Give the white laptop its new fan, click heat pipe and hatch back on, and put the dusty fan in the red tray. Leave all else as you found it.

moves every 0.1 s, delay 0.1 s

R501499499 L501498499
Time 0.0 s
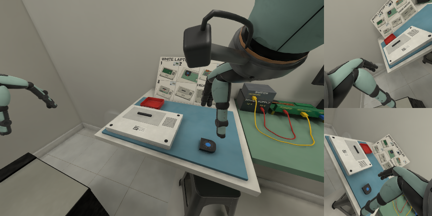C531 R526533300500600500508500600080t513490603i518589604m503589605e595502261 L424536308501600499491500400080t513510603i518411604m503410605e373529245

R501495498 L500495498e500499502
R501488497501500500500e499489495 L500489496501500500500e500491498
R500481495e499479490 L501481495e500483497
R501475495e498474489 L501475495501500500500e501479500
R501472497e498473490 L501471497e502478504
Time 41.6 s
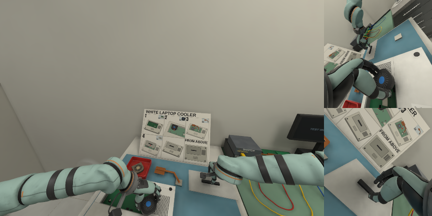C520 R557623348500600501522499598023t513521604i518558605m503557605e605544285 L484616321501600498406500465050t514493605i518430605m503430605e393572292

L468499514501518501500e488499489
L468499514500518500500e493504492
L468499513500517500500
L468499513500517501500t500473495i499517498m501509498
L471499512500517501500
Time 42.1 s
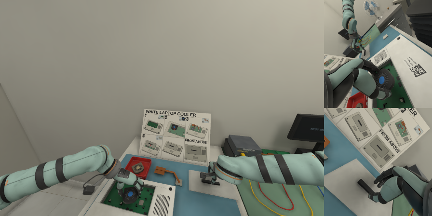C520 R557622348500600501522499598023t513521604i518558605m503557605e606544285 L466616330501600499400501497050t514493605i518430605m503430606e386571285

L476499509500517501500
L482503507500513501500
L486509505500506501500
L491513502500502501500
L496514500
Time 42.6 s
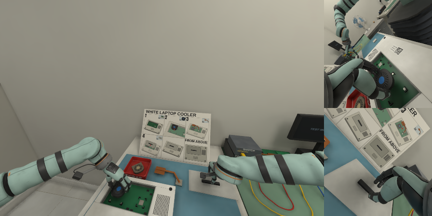C520 R557623348500600501522499598023t513521604i518558605m503557605e606544285 L454618335500600499402501522050t513492605i517430605m503429605e387572285

L500512499
L501508499
L501504500
hold
L500499499
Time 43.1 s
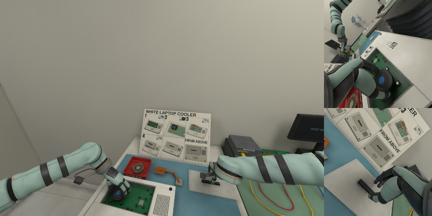C520 R557622348500600501522499598023t513521604i518558605m503557605e606544285 L453624336500600499403500523050t513492605i517430605m503429605e387575285

hold
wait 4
L502498498
hold
hold
hold
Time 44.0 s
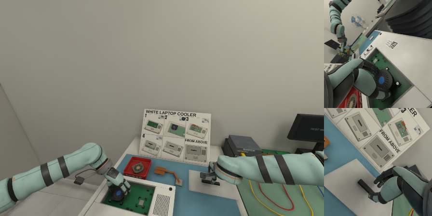C520 R557622348500600501522499598023t513521604i518558605m503557605e606544285 L453625336499600499403500523050t513492605i517430605m503429605e387575285

L500501499500501499500
L500504499
L501504499
L501503498
L502502498
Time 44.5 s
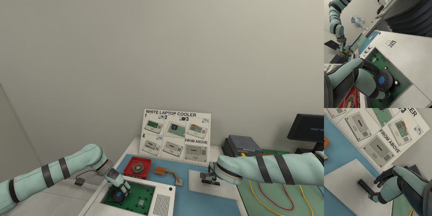C520 R557622348500600501522499598023t513521604i518558605m503557605e606544285 L453626336500600499403501524050t513493605i517430605m503430605e388576285

hold
hold
hold
hold
L501498499
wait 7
Lt500481498i500512499m500506500
Lt500494500i500503500m500502500
Lt500501500i500499500m500499500
Lt500501500i500499500m500499500
Lt500501500i500498500m500498500
Lt500501500i500497500m500497500
Lt500505500i500494500m500494500
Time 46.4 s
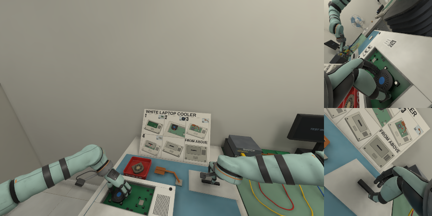C520 R557622348500600501522499598023t513521604i518558605m503557605e606544285 L454627336500600499403501524055t513496605i517428605m503428606e388577285

Lt500505500
Lt499503500
Lt499500500
hold
Lt500499500
L500497499t500499500
L500491498
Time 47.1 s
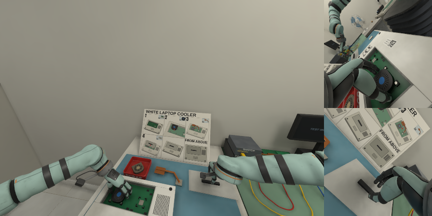C520 R557622348500600501522499598023t513521604i518558605m503557605e606544285 L454627336500600499403501524065t513500605i517423606m503422606e388577285

L501484498
L503476499
L508473500
L521481502
L534491505
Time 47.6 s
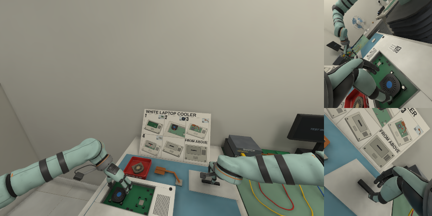C520 R557622348500600501522499598023t513521604i518558605m503557605e606544285 L455618336500600499403501523064t513499605i517423605m503422606e388572286

L544497508
L550499510501501500500
L552500510
L551500509
L551499509
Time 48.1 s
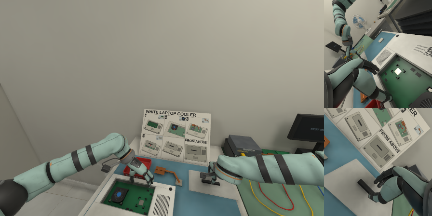C520 R557623348500600501522499598023t513521604i518558605m503557605e605544285 L479616341500600499403500525064t513499605i517423605m503422606e404575299

L551498510
L552499509
L551499507501500499500
L546501506
L537505506
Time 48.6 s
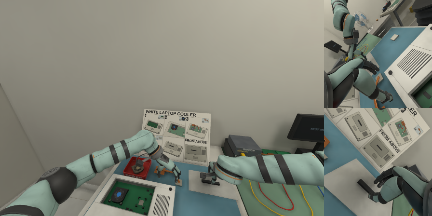C520 R557623347500600501522499598023t513521604i518558605m503557605e605544285 L508616346500600498403500525064t513499605i517423605m503422606e429575308

L522512505
L508516502
L501510501
hold
hold
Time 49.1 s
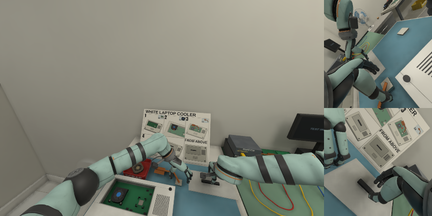C520 R557623347500600501522499598023t513521604i518558605m503557605e605544285 L519623349500600499403501525064t513499605i517423605m503422606e442578309

hold
L499498499
hold
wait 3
L498498498
hold
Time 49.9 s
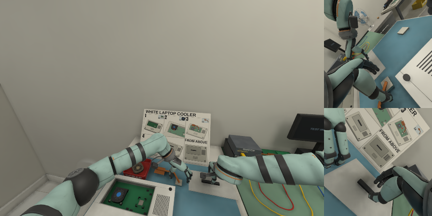C520 R557623347500600501522499598023t513521604i518558605m503557605e605544285 L519622349501600499403501525064t513499605i517423605m503422606e442578309

hold
L499500499
L498506499500501500500t500494500i500505500m500506500
L498511500t500489500i500511500m500511500
L498512500t500489500i500511500m500511500
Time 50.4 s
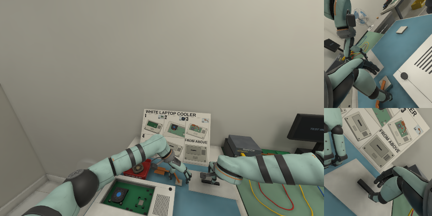C520 R557622347500600501522499598023t513521604i518558605m503557605e605544285 L518625349500600499403501526058t513496605i517425606m503426606e442579308

L498510498t500494500i500503500m500502500e503502500
L498505497t500501500i500501500m500502500e502500501
L499500497500500500500t500501500i500502500
L499499498t501492499i500507499m500505499
Lt502484497i500512498m500507498
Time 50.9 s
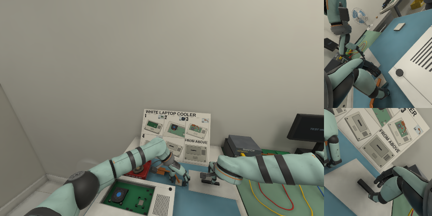C520 R557623348500600501522499598023t513521604i518558605m503557605e605544285 L518629349500600499403501526043t512489605i517434606m503433606e442580308

Lt502481497i500511498m500507499
Lt500505501i500495501m500498501
Lt499509501i500493501m500495501
Lt499511501i500492501
Lt499508500i500497500
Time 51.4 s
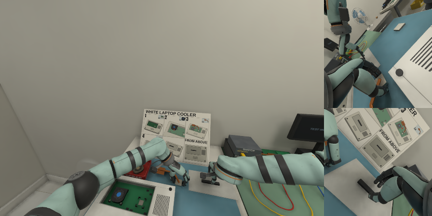C520 R557623348500600501522499598023t513521604i518558605m503557605e605544285 L518629349500600499403501526037t513484604i517435605m503435605e442580308

Lt500506500i500501500
hold
Lt500501500m500501500
Lt500495500i500505500m500505500
L500498500500501500500t500494500i500505500
Li500506500m500505500
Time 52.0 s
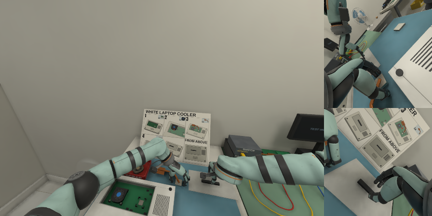C520 R557623348500600501522499598023t513521604i518558605m503557605e605544285 L518629349500600499403501526042t512490604i517435606m503436605e442580308

Lt500495500i500506500m500505500
Lt500496500i500506500m500505500
Lt500496500i500506500m500505500
Lt500496500i500507500m500505500
Lt501495499i500505498m500502499
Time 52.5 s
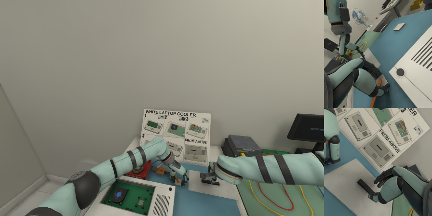C520 R557623347500600501522499598023t513521604i518558605m503557605e605544285 L518628349500600499404501527028t512484605i517443606m503443606e443580308

Lt501486497i500509497m500504498
L499498499t502477494i500513495m500506497
L499491499t502476493i499514495
L499482498502499499500t502476493i499516495m501508497
L498475497504498499500
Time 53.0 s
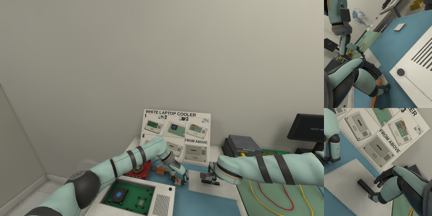C520 R557623347500600501522499598023t513521604i518558605m503557605e605544285 L518627349500600499404501526025t513482604i518445605m503444605e442579308

L495470496505497498500
L486475491504498498500
L475485485502499499500
L465492481
L456495477500500500500
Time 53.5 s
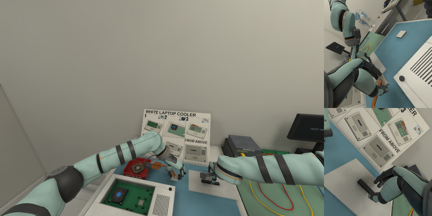C520 R557623347500600501522499598023t513521604i518558605m503557605e605544285 L512615346503600506403501523024t512482604i518445605m504444605e429575308

L452497475
L451499476
L454500478
L457501480
L467505484
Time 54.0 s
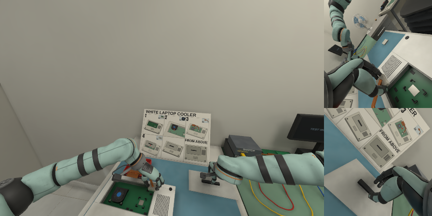C520 R557622348500600501522499598023t513521604i518558605m503557605e606544285 L488615334503600507403502522024t512482604i518445605m504444605e403575298

L480511489e485501488
L491513494
L497513497
L500511499
L501508499
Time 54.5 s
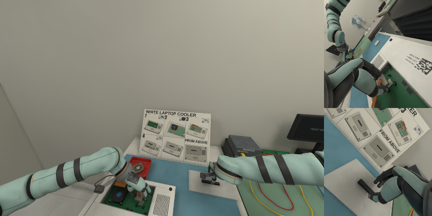C520 R557623348500600501522499598023t513521604i518558605m503557605e605544285 L477621329503600506403502523024t512482604i518445605m504444605e394576291

L500504497
hold
hold
L501499499
Lt504476493
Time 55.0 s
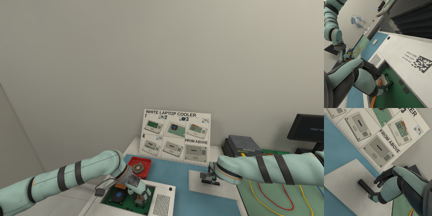C520 R557623348500600501522499598023t513521604i518558605m503557605e605544285 L477623329503600506403501523024t512482604i518445606m504444605e394578291

hold
hold
hold
hold
hold
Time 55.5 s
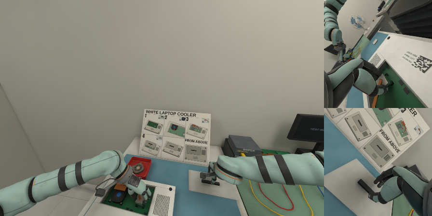C520 R557623348500600501522499598023t513521604i518558605m503557605e605544285 L478624329503600506403501523024t514482605i518445606m504445605e394578291

L501498499
hold
hold
L502501498499501502500
L503504498498502503500
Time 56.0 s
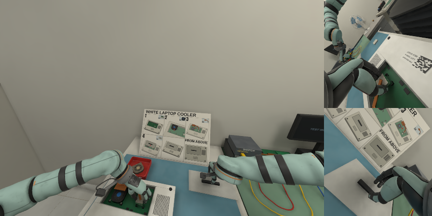C520 R557623348500600501522499598023t513521604i518558605m503557605e605544285 L478623329503600506403501523024t514482605i518445606m504445605e394578291

L502504499499501502500
L502504499
L501502498500500501500t501476492m500507498
hold
hold
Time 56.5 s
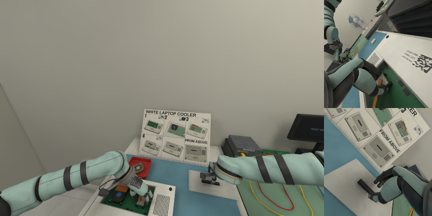C520 R557623348500600501522499598023t513521604i518558605m503557605e605544285 L479626328500600504403499524024t514482605i518446605m504445605e397579293

hold
L500499499
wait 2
R500504500 Lt500487498i500508498m500503499
R500509501500499500500 Lt500499500i500501500m500501500
R500509500 Lt500501500i500499500m500499500
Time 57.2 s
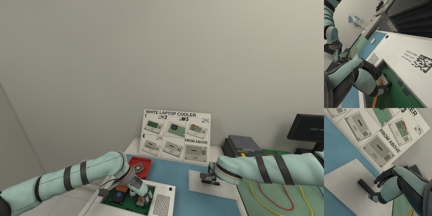C520 R557624348500600501522499598023t513521604i518558605m503557605e605544285 L479626328500600504403499524025t513483604i518445606m504445605e397579293

R499507499 L500498499500500500500t500501500i500498500m500498500
R500505499 L500493498t500501500i500498500m500497500
R501504499 L500487498500499500500t500502500i500497500m500497500
R500502498 L499488500500496500500t500505500i500492500m500493500
L497493503499492500500t500502500
